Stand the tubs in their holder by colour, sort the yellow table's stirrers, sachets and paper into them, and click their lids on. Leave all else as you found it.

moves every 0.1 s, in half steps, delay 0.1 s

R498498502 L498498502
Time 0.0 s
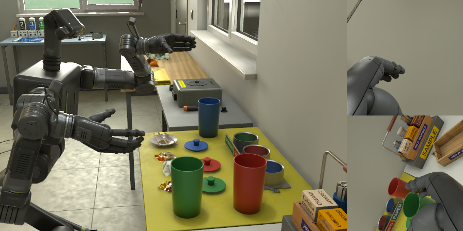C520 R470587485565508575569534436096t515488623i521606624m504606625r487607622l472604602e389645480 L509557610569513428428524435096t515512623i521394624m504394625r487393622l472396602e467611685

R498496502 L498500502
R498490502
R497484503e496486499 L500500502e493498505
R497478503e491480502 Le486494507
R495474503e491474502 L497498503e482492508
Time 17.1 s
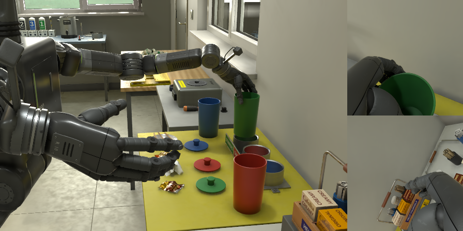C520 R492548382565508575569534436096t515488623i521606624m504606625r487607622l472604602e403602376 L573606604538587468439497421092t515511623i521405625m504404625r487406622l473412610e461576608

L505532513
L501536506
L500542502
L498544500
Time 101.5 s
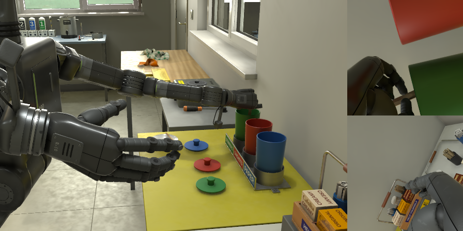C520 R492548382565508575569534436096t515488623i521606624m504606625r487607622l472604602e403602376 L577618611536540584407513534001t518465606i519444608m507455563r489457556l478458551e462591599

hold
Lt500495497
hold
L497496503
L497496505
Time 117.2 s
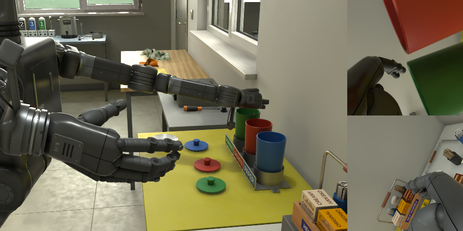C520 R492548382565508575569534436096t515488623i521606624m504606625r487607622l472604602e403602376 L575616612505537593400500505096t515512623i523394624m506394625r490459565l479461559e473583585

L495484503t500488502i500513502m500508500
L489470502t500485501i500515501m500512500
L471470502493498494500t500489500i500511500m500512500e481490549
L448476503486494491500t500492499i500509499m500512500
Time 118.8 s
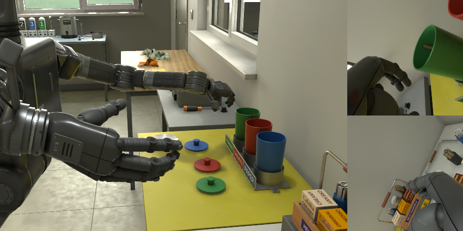C520 R492548382565508575569534436096t515488623i521606624m504606625r487607622l472604602e403602376 L548618612506582556412531465042t515482624i523425625m506425625r490460566l479461560e453589611

L462526504470484479500
L462526506470484479500
L466526505469484481500
L472524506469484481500
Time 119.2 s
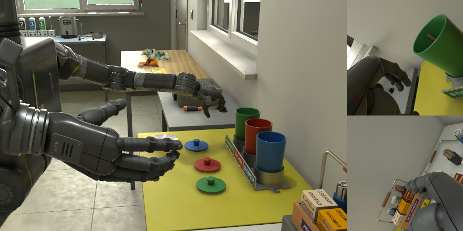C520 R492548382565508575569534436096t515488623i521606624m504606625r487607622l472604602e403602376 L540624613514591538422534448042t515482624i523425625m506425625r490460566l479461560e444591617

L474524505470484479500
L474524505470484479500
L475524503472484480500
L474526505471484482500
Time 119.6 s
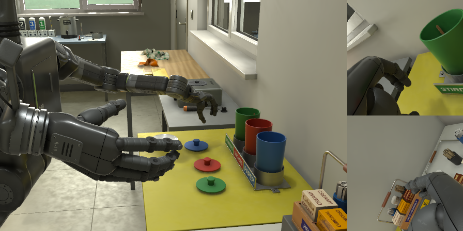C520 R492548382565508575569534436096t515488623i521606624m504606625r487607622l472604602e403602376 L535629613525595520434532432042t515482624i523425625m506425625r490460566l479461560e436593621

L474530505469484481500
L476530505470484479500
L476532505470484479500
L474534505470486479500
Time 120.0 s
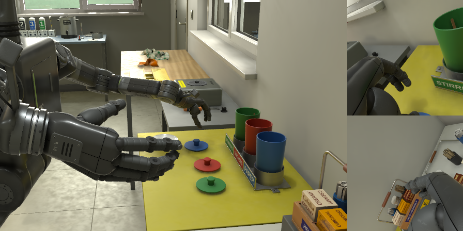C520 R492548382565508575569534436096t515488623i521606624m504606625r487607622l472604602e403602376 L531635613537593503447524419042t515482624i523425625m506425625r490460566l479461560e428595624

L472538504471486482500e461498512
L473542502477488485500
L477536501484492490500
L482532500491496494500
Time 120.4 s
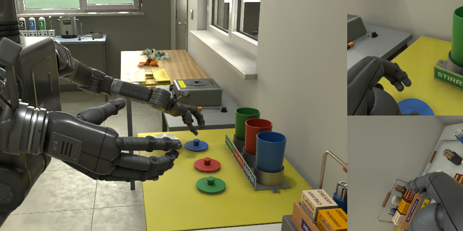C520 R492548382565508575569534436096t515488623i521606624m504606625r487607622l472604602e403602376 L525643613549587490457514411042t515482624i523425625m506425625r490460566l479461560e420595626

L490518500
hold
L502500500
hold
hold
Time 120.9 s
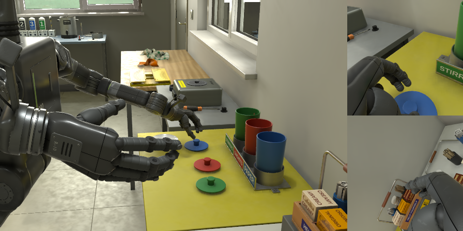C520 R492548382565508575569534436096t515488623i521606624m504606625r487607622l472604602e403602376 L524646613551585489458513410042t515482624i523425625m506425625r490460566l479461560e417596626

hold
hold
L502500498
hold
L502500500
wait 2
L502508500
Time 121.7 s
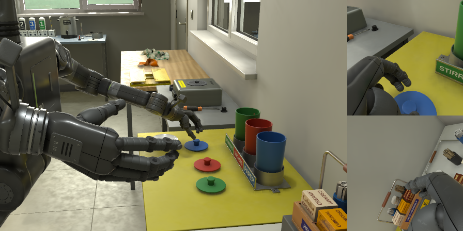C520 R492548382565508575569534436096t515488623i521606624m504606625r487607622l472604602e403602376 L524646613551586489458513410042t515482624i523425625m506425625r490460566l479461560e417597626

L502520500
L500532500500500502500
L500534502
L500530500
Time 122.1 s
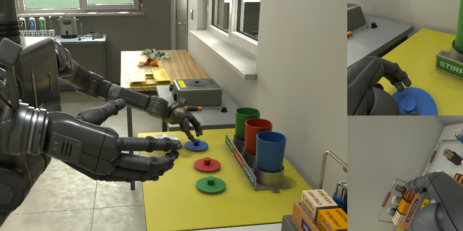C520 R492548382565508575569534436096t515488623i521606624m504606625r487607622l472604602e403602376 L524651613550586489458513410042t515482624i523425625m506425625r490460566l479461560e417598625

L500524500
hold
L500504500
hold
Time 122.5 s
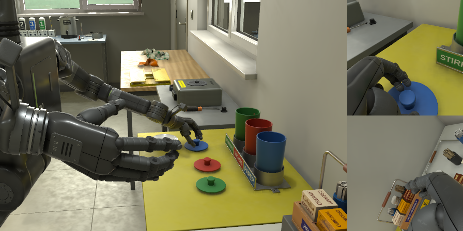C520 R492548382565508575569534436096t515488623i521606624m504606625r487607622l472604602e403602376 L524655613550586489458513410042t515482624i523425625m506425625r490460566l479461560e417601623

hold
Lt500495500i500506500m500506500
Lt500489500i500511500m500511500
Lt500488500i500512500m500512500
Lt500489500i500511500m500512500
Lt500494500i500504500m500506500
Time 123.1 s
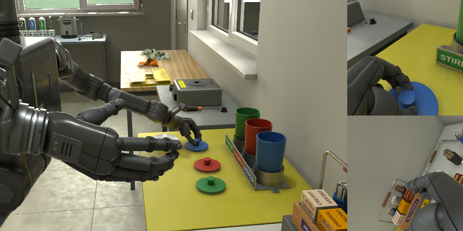C520 R492548382565508575569534436096t515488623i521606624m504606625r487607622l472604602e403602376 L524655613550586489458512410021t515472625i524436626m506436626r490460566l479461560e417601623

Lt500496499i500504499m500502499
Lt501485495i499509497m500506496r500500497l500500498
Lt503475490i498514495m500511494l501500497
L502494500t503472489i497515494m500512494r500500497
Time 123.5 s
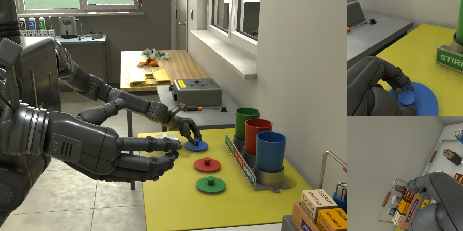C520 R492548382565508575569534436096t515488623i521606624m504606625r487607622l472604602e403602376 L524655613550586489458513410017t515470624i524438626m506439625r490460565l478461558e417601623

L502484500i497516494m499514494r500500497l501499497
L502470502i497516494r500500497
L500458500t504474490r500500497l500500498
L500458500r500500497l500500498e503472517
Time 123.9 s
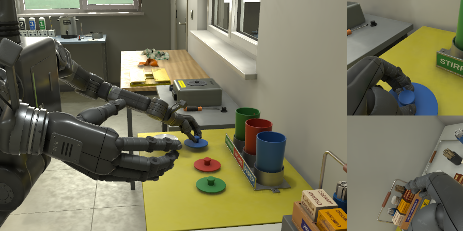C520 R492548382565508575569534436096t515488623i521606624m504606625r487607622l472604602e403602376 L524651613550586489458512410015t515469624i525438626m505439625r490460561l479460555e417600624

L502468500e503478513
L502480502r500499497l500499498
hold
hold
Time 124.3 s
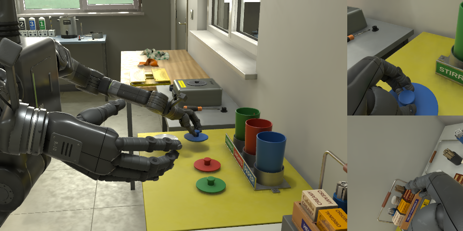C520 R492548382565508575569534436096t515488623i521606624m504606625r487607622l472604602e403602376 L524645613550586489458512410015t515469624i525438626m505440625r490459558l479460553e417596626

Lr500499499l500499499
hold
L502498498
L506490491r499499499
L513476478
L523458460500502500500
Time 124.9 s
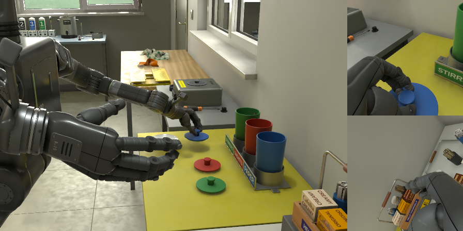C520 R492548382565508575569534436096t515488623i521606624m504606625r487607622l472604602e403602376 L524644612550586489458513410015t515469624i525438626m505440625r490458556l478458551e418596626

L530444443
L537434432500504500500
L540430425500506500500
L542428425502506498500
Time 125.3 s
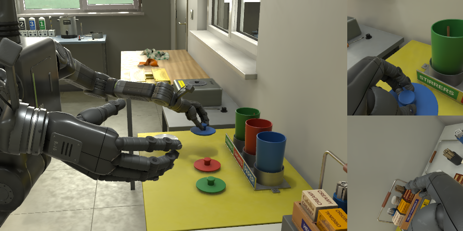C520 R492548382565508575569534436096t515488623i521606624m504606625r487607622l472604602e403602376 L531632599550586488456513411015t515469624i525438626m505440625r490458556l478458551e425599622

L544430426502506498500e570506460
L547432424500506498500e575500455
L551436423500506500500e579498447
L557442422502506500500e580496439
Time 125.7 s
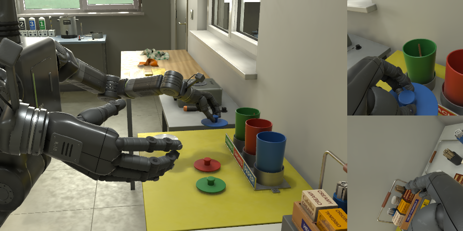C520 R492548382565508575569534436096t515488623i521606624m504606625r487607622l472604602e403602376 L540618583550586486452514413015t515469624i525438626m505440625r490458556l478458551e439600614

L561450423502506498500e579490435
L567458424502506498500
L573466427500506498500
L578478429500506498500i496517494r500499500
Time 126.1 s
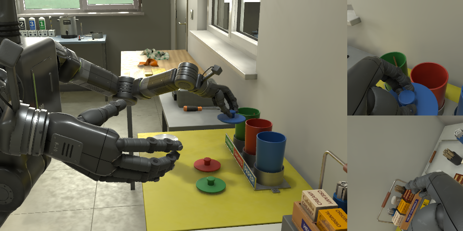C520 R492548382565508575569534436096t515488623i521606624m504606625r487607622l472604602e403602376 L554608567549586486449515416015t515469624i525438626m505440625r490458556l478458551e456599600

L584488432500504498500
L586496432500504498500
L583500438500504498500
L573506446500504498500e542462425
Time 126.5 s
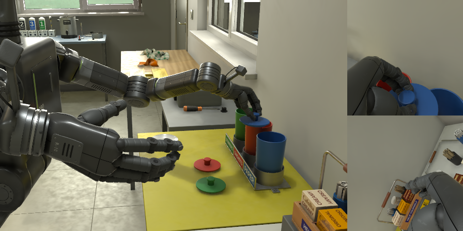C520 R492548382565508575569534436096t515488623i521606624m504606625r487607622l472604602e403602376 L571606552549586484446516417015t515469624i523438626m505440625r490457556l478458551e469594583

L558510459
L536520477
L514530493
L502530502
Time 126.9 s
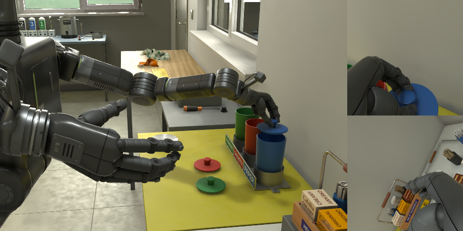C520 R492548382565508575569534436096t515488623i521606624m504606625r487607622l472604602e403602376 L582609544549586484445517418015t515469624i523438626m505440625r490457556l478458551e476588569

L500524502
L497522503
L497520503
L498522502500500500500
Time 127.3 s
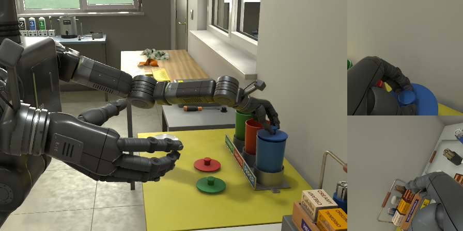C520 R492548382565508575569534436096t515488623i521606624m504606625r487607622l472604602e403602376 L582615544549585484445517418015t515469624i523438626m505440625r490457556l478458551e475590568

L498524502
L498530502
L500538502
L500546502t502474490m501512495
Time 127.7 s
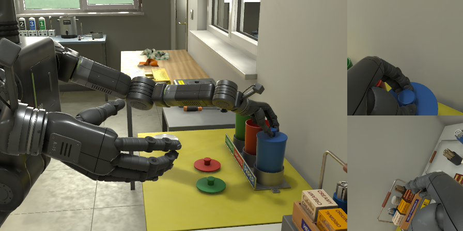C520 R491548382565508575570534437096t515488623i521606624m504606625r487607622l472604602e403602376 L582616544551585484445518418015t516469624i523438626m505440625r490457556l478458551e475591568

L500554502i498516494m500513494
L502554502
hold
L503552503
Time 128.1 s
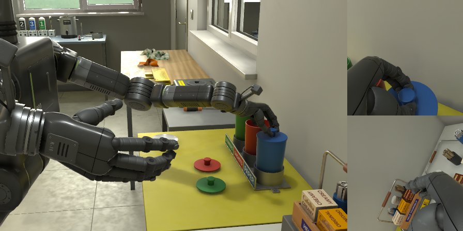C520 R491548382565508575570534437096t515488623i521606624m504606625r487607622l472604602e403602376 L582617544552584484445518418014t517467623i524436626m506438624r490457556l478458551e474592568

hold
hold
L503538503t500487496i499509498m500507498
L503522503t499500500i500500501m500501500
L503512503t500501500i500499500m500499500
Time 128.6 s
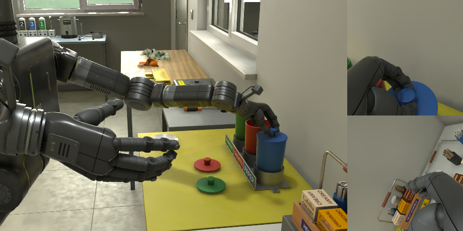C520 R491548382565508575569534436096t515488623i521606624m504606625r487607622l472604602e403602376 L582617544551584484445518418015t517467623i525436626m506438624r490457556l478458551e474592568

L502502502t500502500i499498499m500499500
L500498502t500503500i499498499m500498500
L500492502t500503500i500497499m500497500
L500480502t499511501i500492500m500490501r500501502l500501501
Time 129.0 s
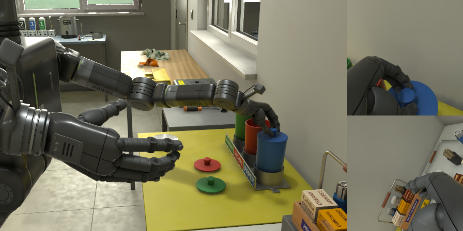C520 R492548382565508575569534436096t515488623i521606624m504606625r487607622l472604602e403602376 L582617544549586484445516418019t517469623i524433626m506436624r490457556l478458551e475592568

L494468501t498514501i500491500m500489501r500503504l501503503
L472460496r500502506l501502505e497496522
L444464492t499504500m500497500r500501503l500501503e488512536
L417492487r500500502l500500502e474536544
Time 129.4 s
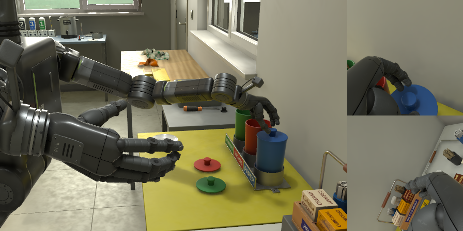C520 R492548382565508575569534436096t515488623i521606624m504606625r487607622l472604602e403602376 L579610543550585484445517418043t515482624i524424626m506425625r490460561l479461555e475590570

L399524483498500502500r500500502l500500502e460554543
L395544482i500501500e453558537
L399552483497502503500t500500501r500500502l501500502e452556533
L406566482497502503500r500500502l501500502e450554526
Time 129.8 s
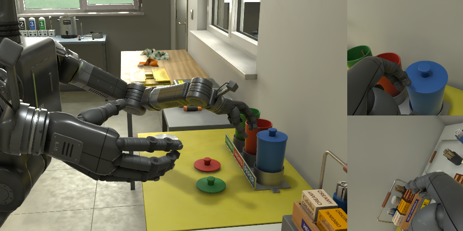C520 R492548382565508576569534437096t515488623i521606624m504606625r487607622l472604602e403602376 L559615539549585483445516418042t515482624i524424626m506425625r490460563l478461558e467600579

L412578483495500503500r500500502e448554522
L419584485r500500502e447550517
L429588489498500502500
L441582490498502502500
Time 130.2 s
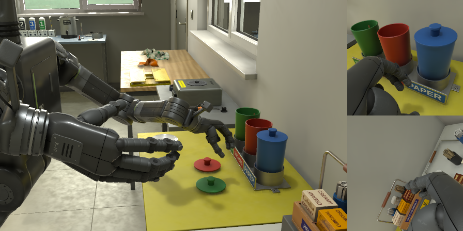C520 R492548382565508575569534437096t515488623i521606624m504606625r487607622l472604602e403602376 L542631536548586481445513418042t515482625i524425626m506425625r490460566l479461559e457611583

L451574492
L466554495
L480536498
L492518500
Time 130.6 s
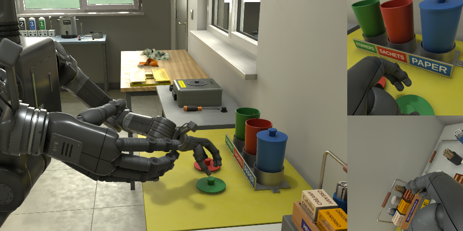C520 R492548382565508575569534436096t515488623i521606624m504606625r487607622l472604602e403602376 L533645534548586480444512418042t515482625i524425626m506425625r490460566l479461559e448618585

hold
L500500502
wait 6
L499508504e502498502
L499518504e500500502
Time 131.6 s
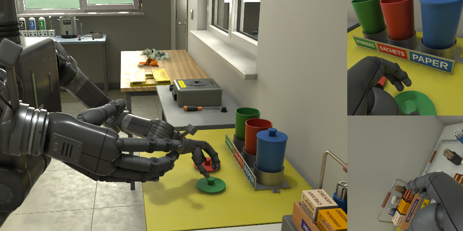C520 R492548382565508575569534436096t515488623i521606624m504606625r487607622l472604602e403602376 L532647534547586480444512418042t515482625i524425626m506425625r490460566l479461559e447619585

L500528502e494504499
L500534502e491508494
L498532502e493508494
L498522502498498500500
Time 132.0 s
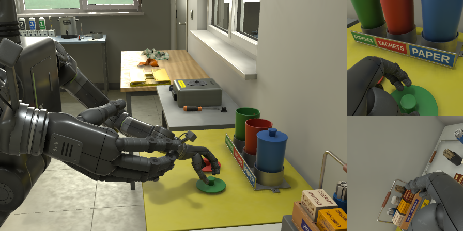C520 R492548382565508575569534436096t515488623i521606624m504606625r487607622l472604602e403602376 L532653534547586480444512418042t515482625i524425626m506425625r490460566l479461559e446620585

L500510502
hold
hold
Lt500496500i500504500m500502501
Lt500491500i500510500m500508501
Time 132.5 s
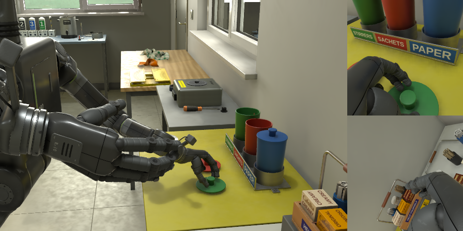C520 R492548382565508575569534436096t515488623i521606624m504606625r487607622l472604602e403602376 L532655534548586480445512418042t515482625i524425626m506425625r490460566l479461559e445620584

Lt500487500i500514500m500512500
Lt500488500i500513500m500513500
Lt500495499m500506499
Lt500501499i499501499m500506500
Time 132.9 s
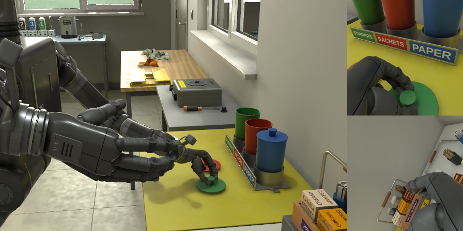C520 R492548382565508575569534436096t515488623i521606624m504606625r487607622l472604602e403602376 L532655534548586480445512418020t515472625i525437627m506437626r490460566l479461559e445620584

Lt501487496i498509497m500504498r500500499l500500499
Lt502475492i497513495m500508496r500500497l500500498
L500498502t503471490i497515495m499509495l501500497
L500490502t503474491m499510495r500500497
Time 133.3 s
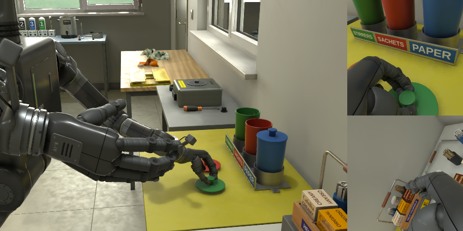C520 R492548382565508575569534436096t515488623i521606624m504606625r487607622l472604602e403602376 L532655534548586480445512418016t514470624i524438626m506439625r490460564l479461558e445620584

L500478502r500500497l501499497
L502464502t504477492i498516494r500500497
L502456502t504476491r500500497l500500498
L502460502t504475491i497516494r500499497l500500498
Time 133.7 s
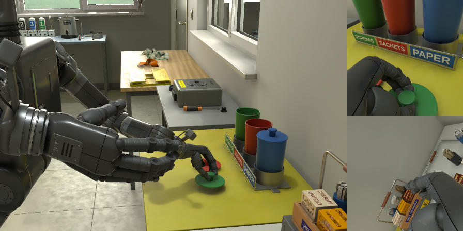C520 R492548382565508575569534436096t515488623i521606624m504606625r487607622l472604602e403602376 L532650534548586480445512418015t514469624i525439626m506439625r490460561l479460555e445620585

L500474502
L500486502t504474490i496516494m500511495r500499497l500499498
Li497517494
Lt504473490r500499498
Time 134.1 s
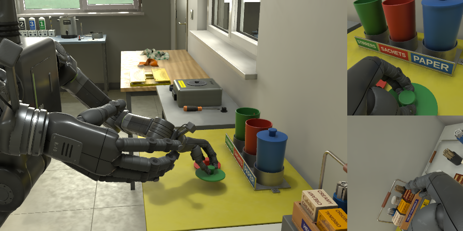C520 R492548382565508575569534436096t515488623i521606624m504606625r487607622l472604602e403602376 L532645534548586480445512418015t514469624i524438626m506439625r490459557l479460552e447619585

Lm499512495l500499499
Lt505472489m499512494r499499499
L502494509
L506484520e505488515
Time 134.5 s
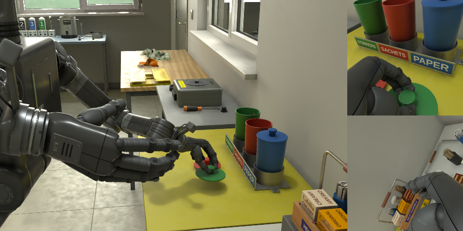C520 R492548382565508575569534436096t515488623i521606624m504606625r487607622l472604602e403602376 L532645534548586480445512418015t514469624i525439626m506439625r490458556l478459551e447619585

L512468539e506478530
L516452559e505472542
L521438576i495518493r500499500e501466551
L525432585500500498500e501462555
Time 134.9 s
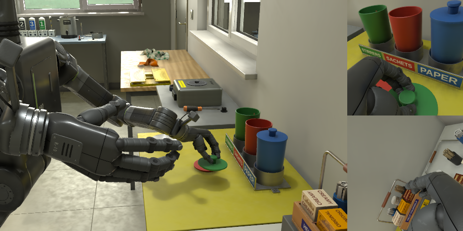C520 R492548382565508575569534436096t515488623i521606624m504606625r487607622l472604602e403602376 L534638543548586480445512418015t515469624i525439626m506439625r490458556l478459551e448615591

L528430588e501458555
L530432590
L534434591500500498500
L538438592
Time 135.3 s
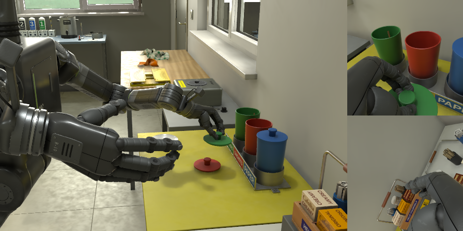C520 R492548382565508575569534436096t515488623i521606624m504606625r487607622l472604602e403602376 L540623561549585480445512418015t515469624i523438626m505439624r490457556l478459551e447607602

L544444591500500498500
L550450592500500498500e504458529
L556458592e510460522
L565464591501498496500e516464512
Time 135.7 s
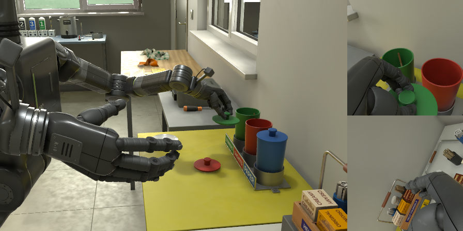C520 R492548382565508575569534436096t515488623i521606624m504606625r487607622l472604602e403602376 L550612580550585481445513418015t515469624i523438626m505440624r490457556l478459551e448599609

L569476588
L574482587
L571488580
L565492571t503473489m500511495
